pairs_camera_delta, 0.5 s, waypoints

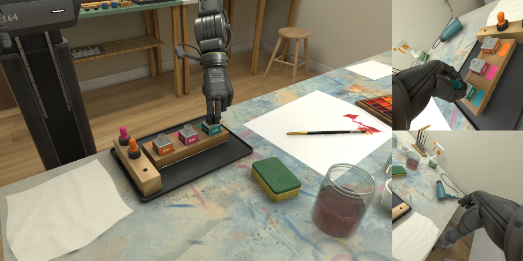R -251 -123 343, 0 82 58, 63 44 -63, 81, tips 13 -10 103, 18 89 104, 3 90 105, -11 90 102, -24 88 86. L 37 -35 680, 1 81 59, -14 -59 80, 19, tips 13 -25 104, 20 -57 105, 5 -56 105, -8 -34 49, -18 -34 44. Base. Camera 442, -1 -82 -57

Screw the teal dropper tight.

R: position x=+0 y=-1 z=+0 rotation rx=+0.0 ry=+0.0 rz=+0.0 | L: position x=+2 y=+1 z=+0 rotation rx=-0.5 ry=+43.3 rz=+31.2 grip=-15 thumb thumb_x=+1 thumb_y=-19 thumb_z=-7 index index_x=-2 index_y=+10 index_z=-3 middle middle_x=+0 middle_y=+9 middle_z=-3 ring ring_x=+0 ring_y=-1 ring_z=-1 little little_x=+0 little_y=+0 little_z=-1 | base forward=+0 left=+0 turn_left=+0.0
